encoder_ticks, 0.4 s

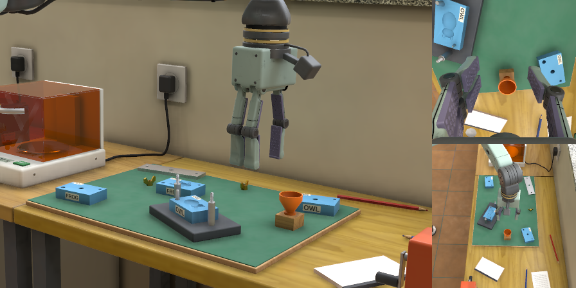R joints -39 102 89 92 77 90 30, 764 -70 111, 0 0 -100, 99 12 0, 61. Torso joints 515. Camera 52 -766 346, 65 72 -22, 75 -66 3
1599,3212,3064,3096,2929,3075,2392,61,515

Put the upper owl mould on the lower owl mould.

1759,3186,3117,2825,2952,3069,2312,61,515
